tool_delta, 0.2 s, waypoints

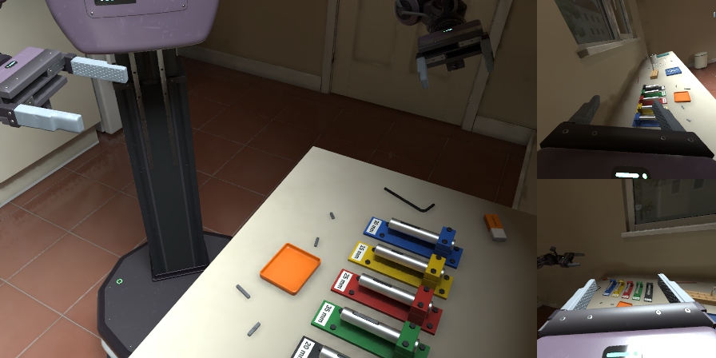R -211 284 520, 98 7 -20, -20 2 -98, 110. L 322 360 749, -18 10 -98, -89 41 21, 94. Camera 606, 0 62 78, 100 0 0

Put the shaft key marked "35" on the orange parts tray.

R499501500500500500500 L501511527500488492488
